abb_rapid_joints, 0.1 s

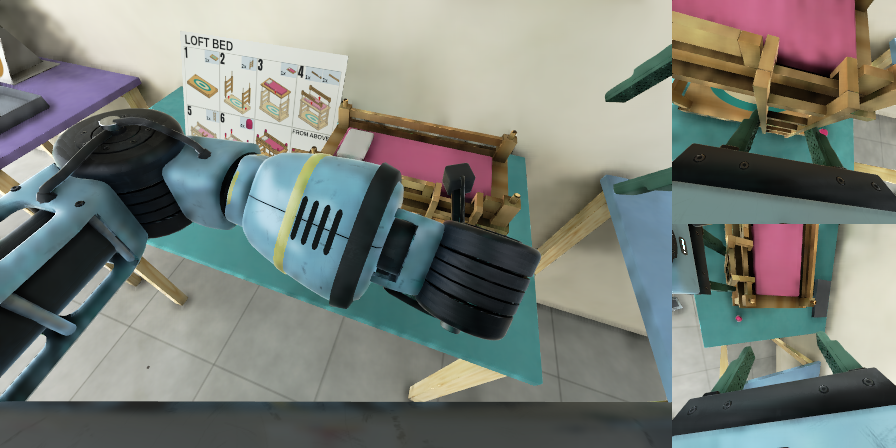R joints 145 66 -78 132 -85 99 -21, 426 -284 346, 47 -3 -88, 88 -6 48, 87. L joints 117 -6 -93 109 -135 92 95, 425 -153 157, 62 -23 -75, -34 -94 1, 61. Torso joints 371. Base. Head 0 53. Camera 201 0 504, 60 0 -80, 0 -100 0
T_ROB_R: MoveAbsJ [145.1,65.9,-78.0,131.5,-85.2,99.2,-20.8], vmax, fine, tool0;
T_ROB_R: g_MoveTo 86.7;
T_ROB_L: MoveAbsJ [116.6,-6.2,-93.0,108.5,-134.9,91.7,94.9], vmax, fine, tool0;
T_ROB_L: g_MoveTo 60.8;
Set_torso [371.0];
Set_base [0.0,0.0,0.0];
Set_head [0.1,53.0];

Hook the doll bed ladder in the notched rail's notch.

T_ROB_L: MoveAbsJ [116.1,-6.3,-94.0,108.4,-136.2,91.4,95.3], vmax, fine, tool0;
T_ROB_L: g_MoveTo 51.4;
Set_head [0.2,52.9];
